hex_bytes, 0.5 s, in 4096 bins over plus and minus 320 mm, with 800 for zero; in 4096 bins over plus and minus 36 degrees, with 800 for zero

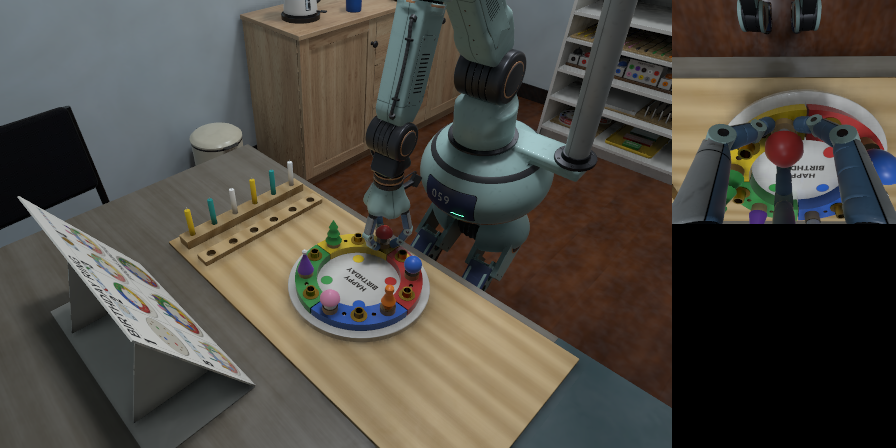R 102 688 796, 0 100 0, 23 0 -97, 25, tips 0 -20 146, 18 10 146, -19 10 146. Base. Camera 744, 0 63 78, 100 0 0

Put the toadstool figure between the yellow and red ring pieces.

800800800800800800BA28007A081085C8388137A3835816800800800
